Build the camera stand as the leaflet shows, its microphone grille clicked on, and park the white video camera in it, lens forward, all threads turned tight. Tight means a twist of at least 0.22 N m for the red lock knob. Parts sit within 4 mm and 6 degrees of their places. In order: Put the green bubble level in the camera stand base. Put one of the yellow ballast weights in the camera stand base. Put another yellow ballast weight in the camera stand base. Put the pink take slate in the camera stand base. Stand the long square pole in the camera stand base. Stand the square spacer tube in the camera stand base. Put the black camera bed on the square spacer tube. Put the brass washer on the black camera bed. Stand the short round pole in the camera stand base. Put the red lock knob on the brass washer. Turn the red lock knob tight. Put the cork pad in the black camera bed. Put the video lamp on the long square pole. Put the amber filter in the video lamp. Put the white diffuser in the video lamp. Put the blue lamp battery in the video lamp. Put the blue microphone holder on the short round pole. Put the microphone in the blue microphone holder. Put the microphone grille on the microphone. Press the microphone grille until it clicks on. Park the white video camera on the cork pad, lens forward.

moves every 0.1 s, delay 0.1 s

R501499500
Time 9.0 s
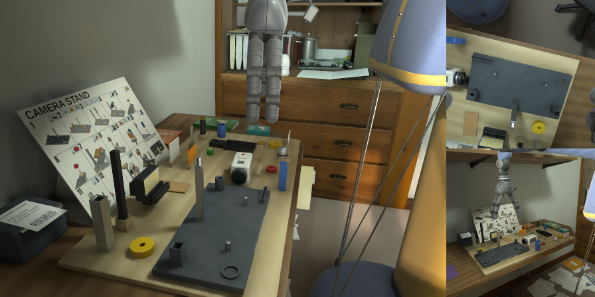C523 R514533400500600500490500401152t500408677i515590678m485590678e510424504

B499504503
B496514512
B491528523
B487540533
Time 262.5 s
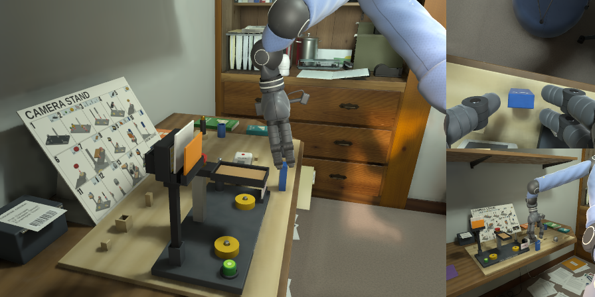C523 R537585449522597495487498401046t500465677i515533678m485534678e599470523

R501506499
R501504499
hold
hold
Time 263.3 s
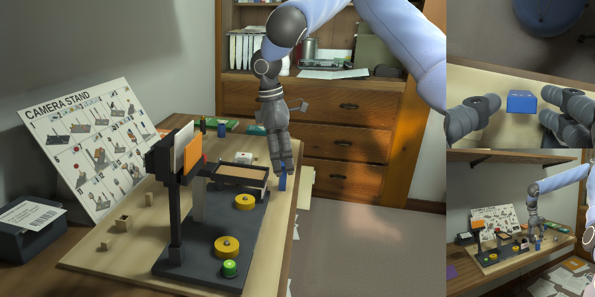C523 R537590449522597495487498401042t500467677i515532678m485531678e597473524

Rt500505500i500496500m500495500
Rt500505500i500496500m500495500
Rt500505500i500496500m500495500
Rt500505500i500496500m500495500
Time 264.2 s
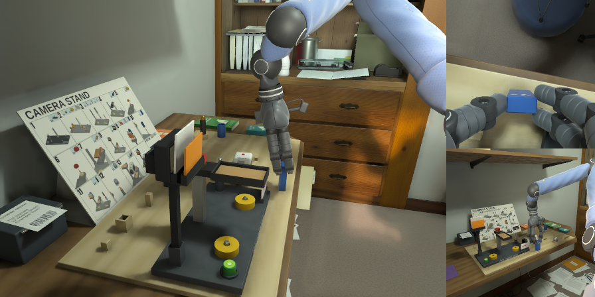C523 R537590449522597495487498401027t500475676i515525678m485524678e597473524

R502489500501500501500i500487496m500487496
R501485499501499501500
R499480497500493500500
R497476496500485499500t500519493i500485495m500485495
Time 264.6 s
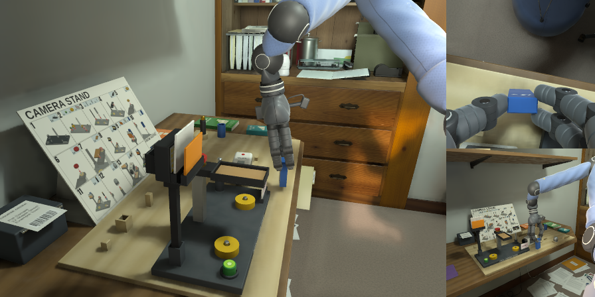C523 R537586449521598496487498401026t500476676i515525678m485524678e599471523

R493470493500478500500t500521491i500484494m500483494
R488465490500473500500t500523490i500482493m500481493e495465466
R485464488500471500500e493462459
R483465486500470500500t500523491m500482494
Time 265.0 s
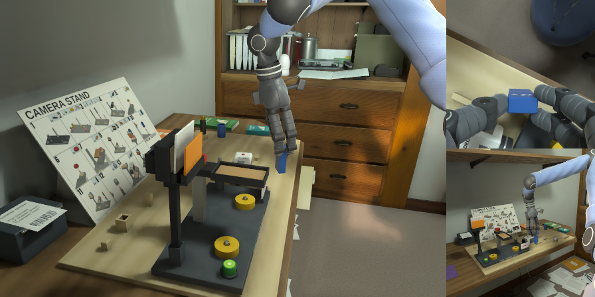C523 R533574446522598502518498402025t500476676i515525678m485523678e598458512

R481468485500470500500
R480470484500471500500
R478472482500471500500
R478473480500471501500
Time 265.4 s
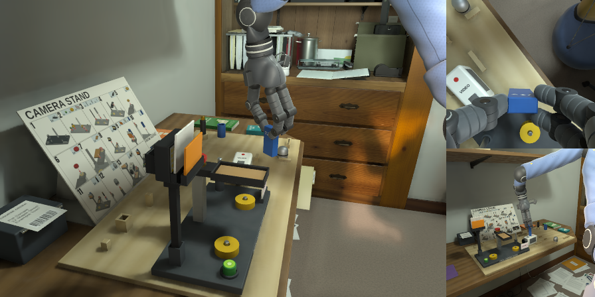C523 R525560440519597512559498420025t500476676i515525678m485523678e595443493

R477475479499471501500e487491476
R477476480499471500500e485495480
R476479480500470500500e486495478
R476479478500470501500e485497481
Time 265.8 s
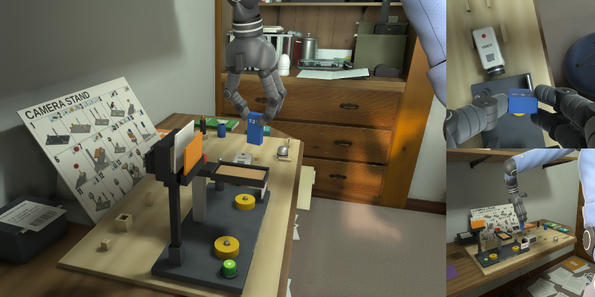C523 R514549431513597518588497453025t500476676i515525678m485523678e591437479

R476480477500471501500e482501487
R476481478500471501500e481503489
R476483477500471500500e482504490
R476483477500471500500e484504490
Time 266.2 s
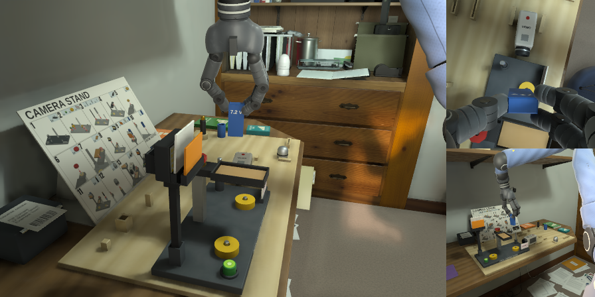C523 R502541421503597522600498496025t500476676i515525678m485523678e584435471

R477485476500471501500e485503492
R477486476500471501500e486504493
R478486476499470500500e486504494
R478487476499470500500e487505494
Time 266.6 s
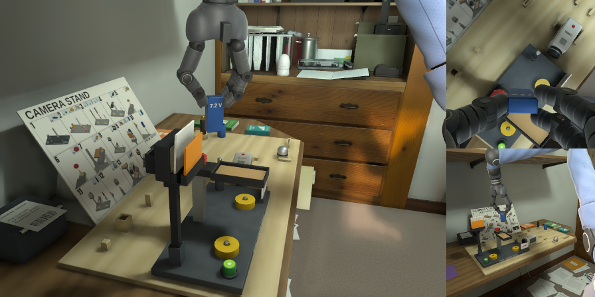C523 R491535411493597522592497540025t500476676i515525678m485523678e578436466

R478488476500471501500e487505495
R479489476500471501500e488505495
R481490476499470501500e489505497
R483491477499471501500e490505498
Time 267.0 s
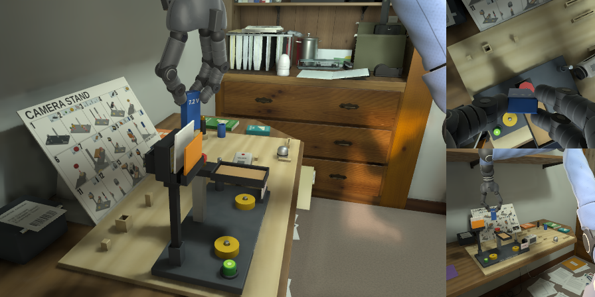C523 R480530400485598517565497576025t500476676i515525678m485523678e574437462

R487493479499474501500e491505499
R491495480499478501500e492504498
R493496478500487501500e486506494
R493497473e478509488
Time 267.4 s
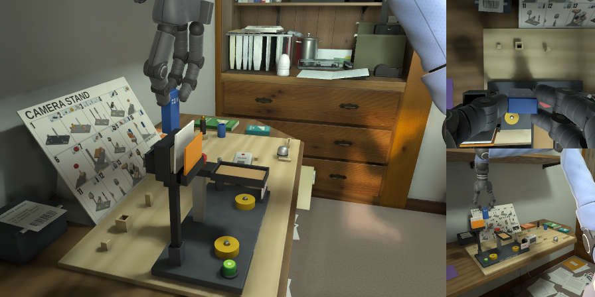C523 R474528390480598509531497595025t500476676i515525678m485523678e571438460

R492499470e474511484
R493499471e475512484
R495498476e479511487
R497498482499500500500e483509491
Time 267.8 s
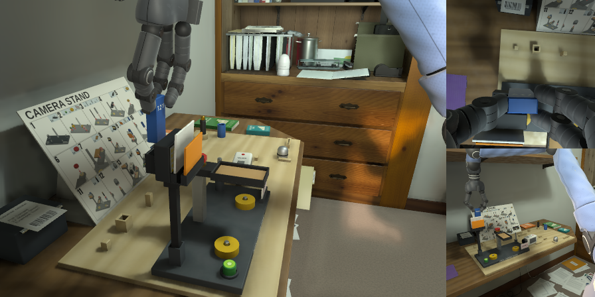C523 R470528378480598509527497596025t500476676i515525678m485523678e562441453

R500498490e489506496
R501498497
hold
hold
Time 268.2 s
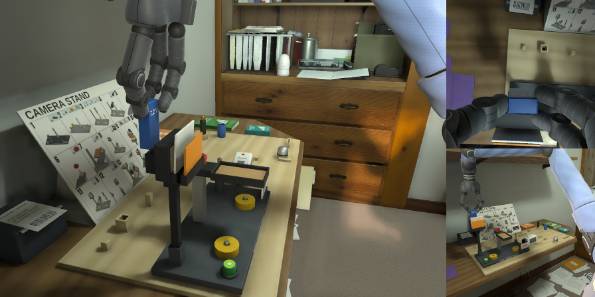C523 R469528373480598508527498596025t500476676i515525678m485523678e558443450

hold
hold
Ri500481493
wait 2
R504499498501501500500e494504497
R507499497502502499500e491506494
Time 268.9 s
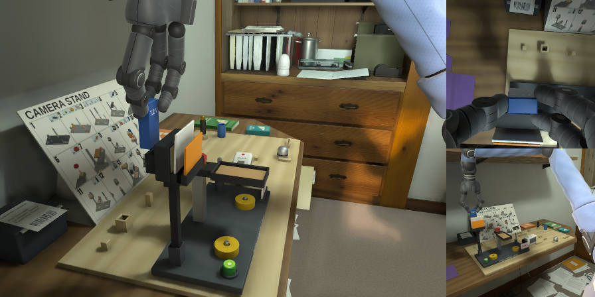C523 R468528373480598508527498596025t500476676i515525678m485523678e558443450

R508500496502503499500e491505494
R507501496502503499500e492504495
R505501498e493504496
R503501499
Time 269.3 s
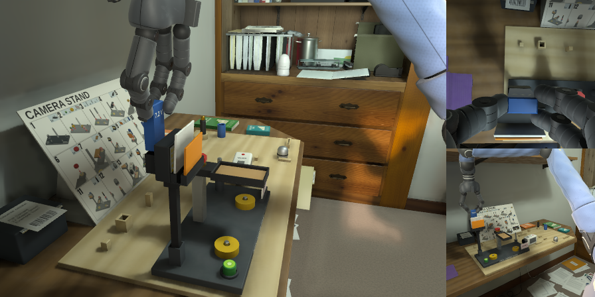C523 R471529372481598511531495595025t500476676i515525678m485523678e555445448

R502501500501500500500
R501502500
R501503500
R502504500e500501503
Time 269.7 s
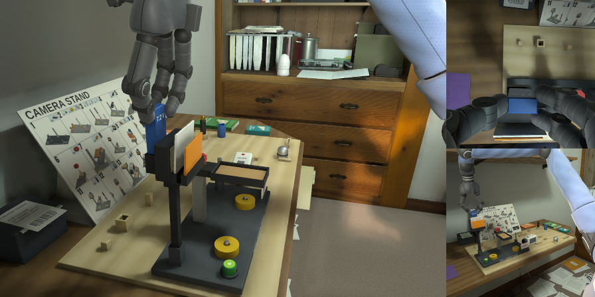C523 R471530372482597512531494595025t500476676i515525678m485523678e555445447

R503506500499499501500e503499504
R504507499499499502500e503499505
R503506500
R499505501500500499500
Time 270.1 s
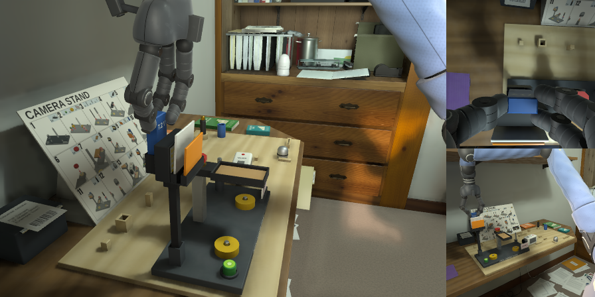C523 R472533372480597511530495595025t500476676i515525678m485523678e556444449

R497503501499500497500
R498501500499500497500
R500498500
hold
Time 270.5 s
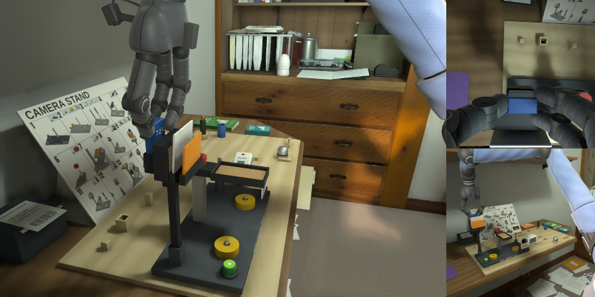C523 R470536372483598511530495595025t500476676i515525678m485523678e555445448

hold
hold
hold
Rt500517494i500485495m500487496
R502498500500499500500t500506498i500495498m500496499
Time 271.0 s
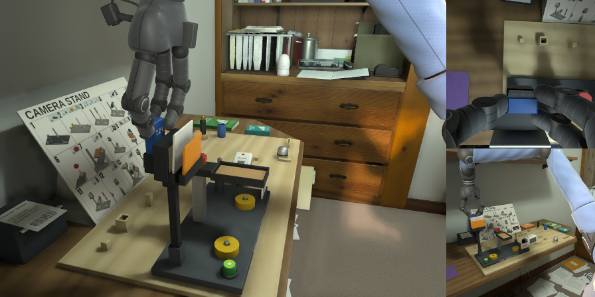C523 R470536372484598511530495595025t500476676i515525678m485523678e555445448

Rt500499500i500501500m500501500
R502498500500500500500t500498500i500502500m500502500
Rt500497500i500503500m500503500
R501496499t500497500i500504500m500504500
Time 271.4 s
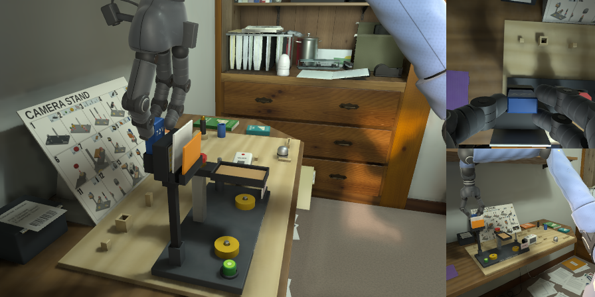C523 R470536372484598510529495595029t500474676i515527678m485525678e555445448

R501494499t500494500i500505500m500506500
R502492500t500495500i500503500
R502489500e497502500
R503487501500501500500e496503500
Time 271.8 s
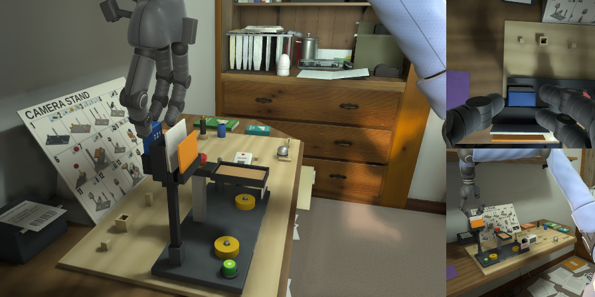C523 R470534372484598510529495595039t500468676i515531678m485530678e555445448

R507487505500504500500
R512486511500507499500
R519486522499510499500e515493512
R523488532499513498500e522490519
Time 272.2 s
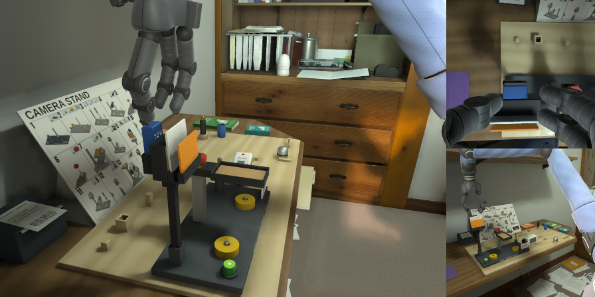C523 R473529375485598511535495594041t500467676i515531678m485531678e557444450

R524493541499514498500e527489522
R522500546500514498500e528491525
R520505548500514498500e528493525
R517507548499514498500e524497528
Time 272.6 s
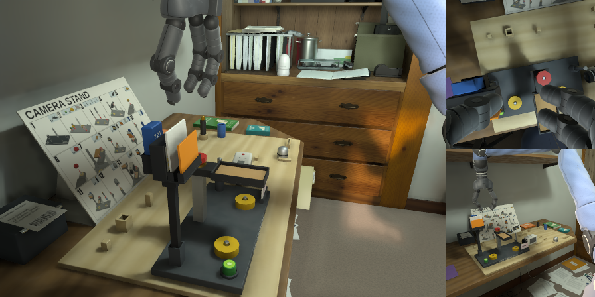C523 R482527392489599512553496585041t500467676i515531678m485531678e569439461

R516510548499513499500e524498526
R515512550500512499500e520503529
R515512548500512499500e513510533
R513514548500512499500e515508529
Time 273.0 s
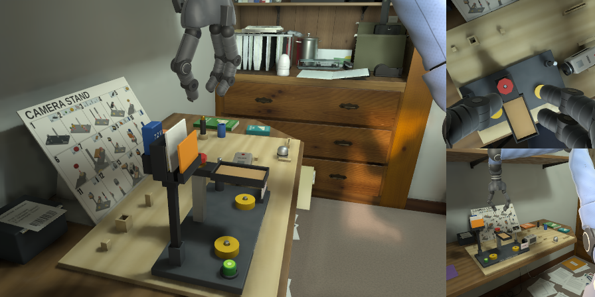C523 R489531414493599512569496573041t500467676i515531678m485531678e581439474

R512515549500512499500e520504523
R512514548500511499500e517508526
R512515548499511499500e512515531
R510516549499511499500e515510524
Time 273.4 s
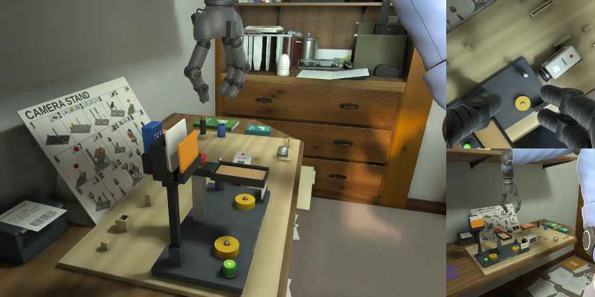C523 R494538435497599511581496559041t500467676i515531678m485531678e589442487

R509516548500511500500e518503516
R509516547501511500500e515507518
R509517548500511500500e511514524
R507518549500510500500
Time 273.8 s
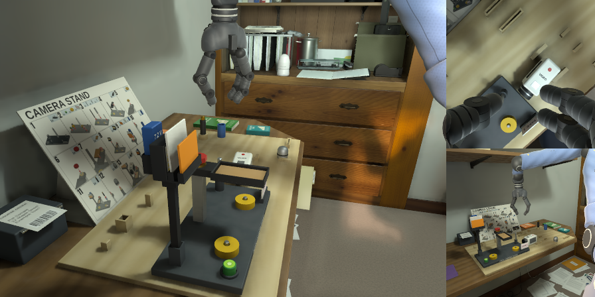C523 R498546457500600510589496545041t500467676i515531678m485531678e597446497

R507517549500510500500
R507517548500510500500e511508514
R506518548500511500500e511501505
R506517548500511500500e508506509
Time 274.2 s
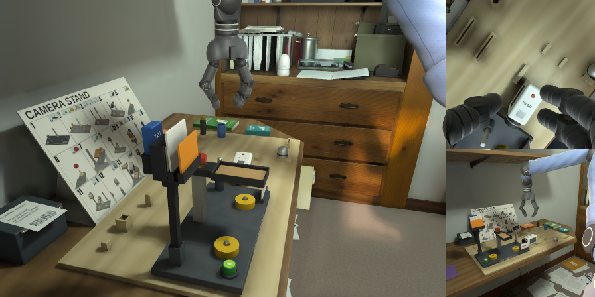C523 R500555479502600507595496530041t500467676i515531678m485531678e603452507

R504518548500510500500e504513516
R503519549500510500500
R503520549500511500500
R502519548500511501500
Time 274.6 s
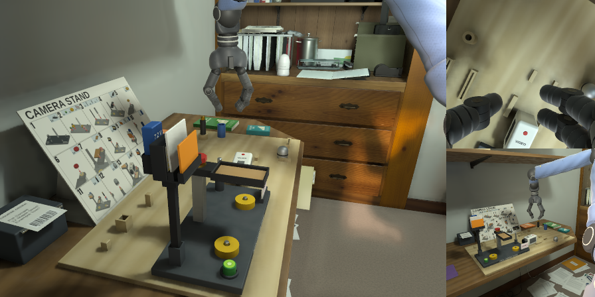C523 R502564500503600505599496514041t500467676i515531678m485531678e607456513

R500519548500511501500
R499519546500510500500
R497520547500511500500
R495521546500511501500
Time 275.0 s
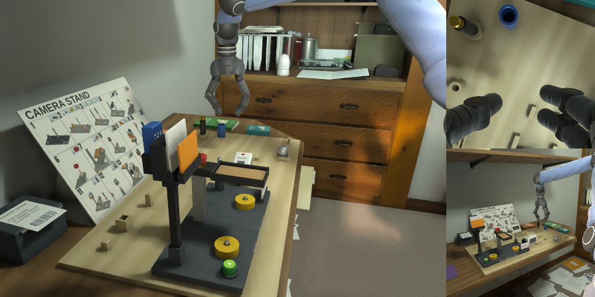C523 R501574522504600503600496498041t500467676i515531678m485531678e607463520

R493522547499511501500
R491521544499511501500
R489519536500510501500
R490514524501508501500
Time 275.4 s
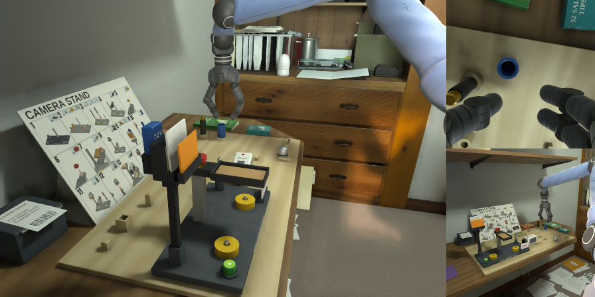C523 R498584542504600499598496481041t500467676i515531678m485531678e602471525

R494505512
R499500503
hold
R501498500500500500500
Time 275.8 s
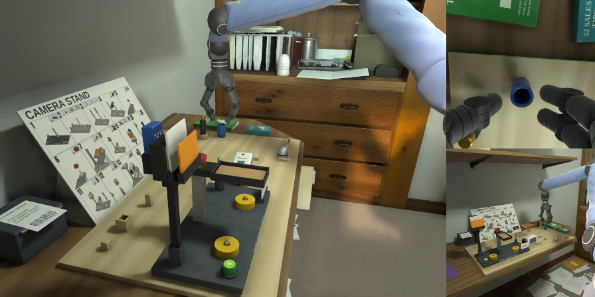C523 R495588549503600499596497474041t500467676i515531678m485531678e599475526

hold
hold
hold
hold
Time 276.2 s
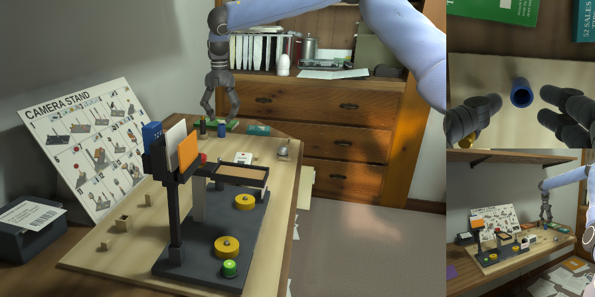C523 R495588549503600499596496474041t500467676i515531678m485531678e599475526

R501505499
R501512499500500501500
R501514499
R501512499
